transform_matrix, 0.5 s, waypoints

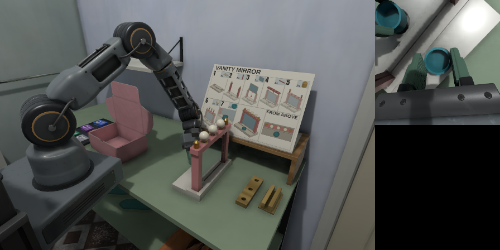R 374 -293 59, -46 -36 -81, -62 79 0, 41. Base. Camera -261 -525 523, 83 36 -42, 39 -92 -1
matrix: -0.636 -0.617 -0.463 0.374 -0.499 0.787 -0.364 -0.293 0.589 -0.001 -0.808 0.059; gripper: 0.041
base: 0.000 0.000 0.000

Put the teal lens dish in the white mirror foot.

matrix: -0.637 -0.614 -0.465 0.375 -0.497 0.789 -0.361 -0.291 0.589 0.001 -0.808 0.047; gripper: 0.038
